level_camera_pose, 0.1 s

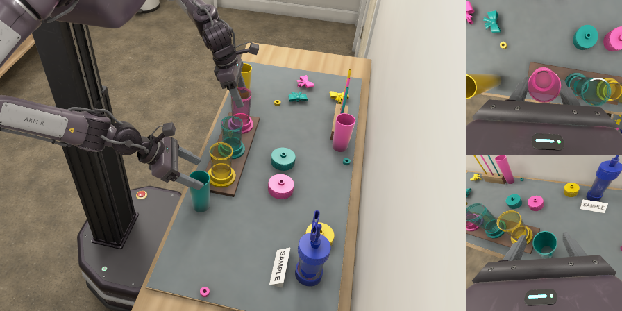R -88 879 815, 76 64 8, 11 0 -99, 76. L 29 883 1134, 33 94 -5, -17 1 -99, 60. Base. Camera 1823, 0 71 71, 100 -1 0
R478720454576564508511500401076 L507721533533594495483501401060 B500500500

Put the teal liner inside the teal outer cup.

R478724454576564508511500401045 L507723534534594495483501401051
